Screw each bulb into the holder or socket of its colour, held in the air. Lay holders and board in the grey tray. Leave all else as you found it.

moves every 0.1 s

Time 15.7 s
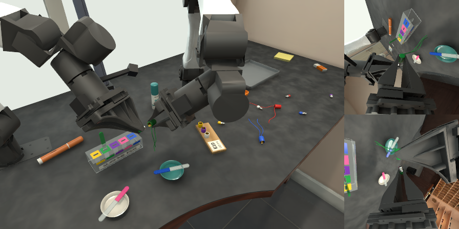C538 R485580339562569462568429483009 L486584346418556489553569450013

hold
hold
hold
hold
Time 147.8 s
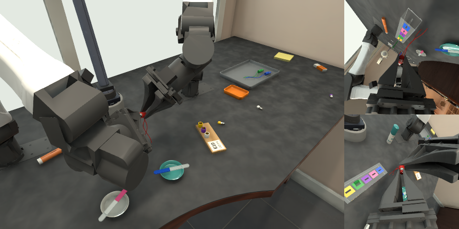C538 R480581352541547578578438496009 L480583355424554464563544436013

R500501500527531552500
R500501500526531552500
R500501500526530551500
R500501499525529549500
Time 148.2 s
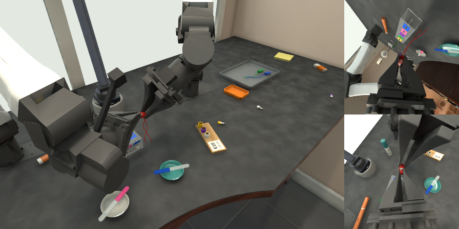C538 R480580352541547578587507450009 L480583355424555464563544436013

R499501499516519533500
R499502499507509516500
R499502500
hold
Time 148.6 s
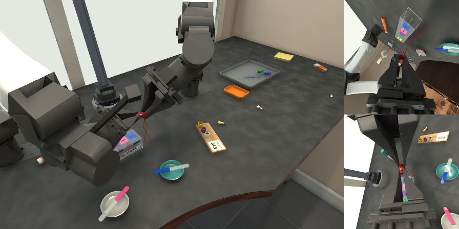C538 R480580352541547578571538440009 L480583355424554463563544436013

R499502500500500501514
hold
hold
hold
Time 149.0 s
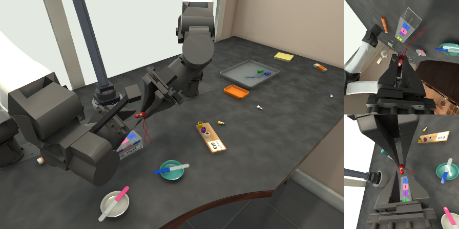C538 R480580352541547578571538440023 L480583355424554463563544436013

R499502500498498498500
R499502500490489483500
R499501501481479465500
R499501501476472454500
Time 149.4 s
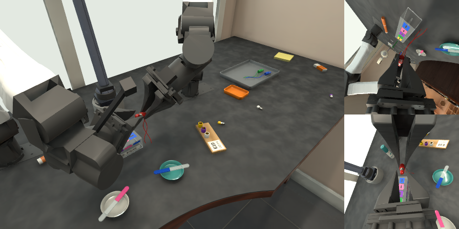C538 R480581352541547578583516447023 L480583355424554463563544436013

R499501500474470450500
R500501499474470450500
R500501499474470450500
R500501500473470449500
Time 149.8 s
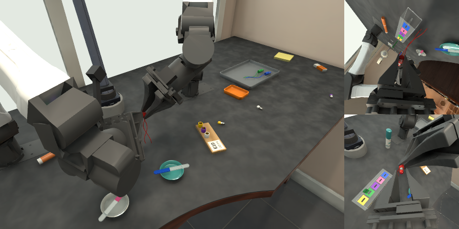C538 R480581352541547578583446489023 L480583355424554463563544436013

R500501500473470449500
R500502500474470450500
R500501500474469450500
R500501500474470450500
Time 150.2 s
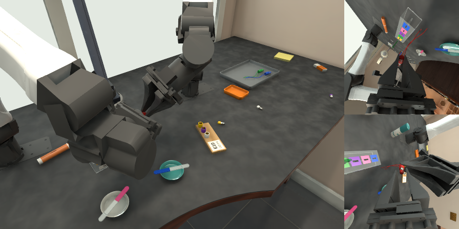C538 R480581352541547578527412539023 L480583355424554463563544436013

R501500500474470449500
R501500500474470449500
R501499499473470449500
R501499499473469449500
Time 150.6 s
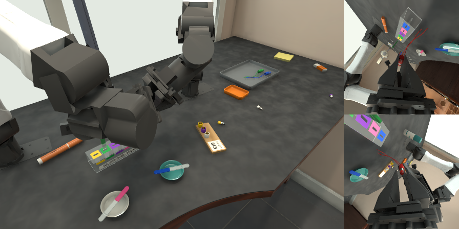C538 R480581352541546578453437562023 L480583355424554463563544436013

R501499499473469449500
R501500500473469448500
R501500500474470448500
R501499500474470449500
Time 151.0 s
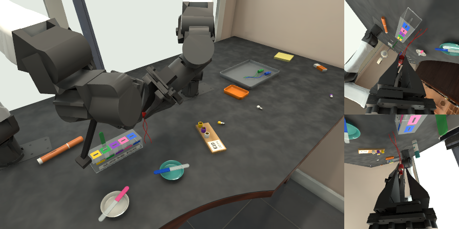C538 R480581352541546578410506544023 L480583355424554463563544436013

R501499500474471451500
R501499501481478463500
R500499501488487478485
R500499501495494490500
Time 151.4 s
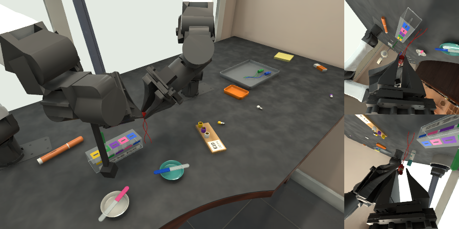C538 R481581352541546579418557509018 L480583355424554463563544436013

hold
hold
R499501500502502503500
R499501500510511519497
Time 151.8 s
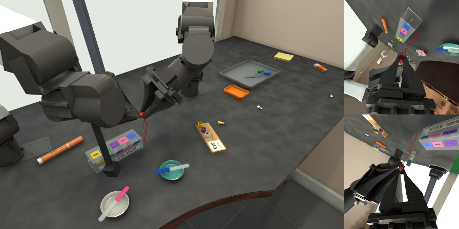C538 R481580352541546579420559508009 L480583355424554463563544436013

R499501500519522537500
R499501500525529549500
R499501500527531553500
R499501500527531554500
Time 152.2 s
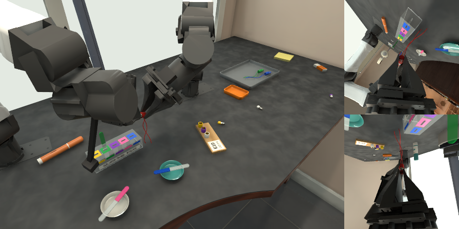C538 R481581352542546578411503546009 L480583355424554463563544436013

R499501501527531553500
R498501501527531553500
R498501501527531552500
R498500501528531553500
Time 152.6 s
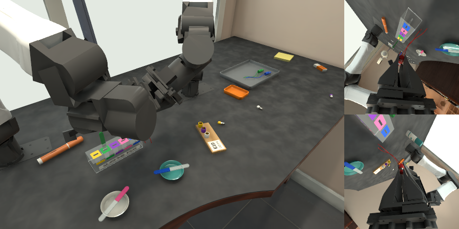C538 R481581352542547578456435562009 L480583355424554463563544436013

R498500501527531553500
R498500501527531553500
R499499501527531553500
R499499501528531553500
